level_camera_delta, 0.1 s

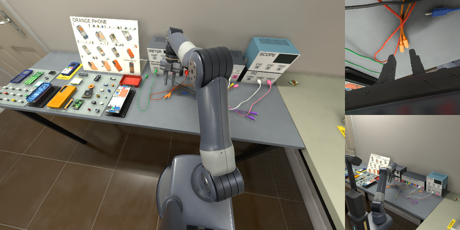R -20 461 505, -14 91 -40, 94 -1 -34, 29. Base. Camera 1355, 0 84 54, 100 0 0

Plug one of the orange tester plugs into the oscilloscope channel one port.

R505501497500485500500 B500500500
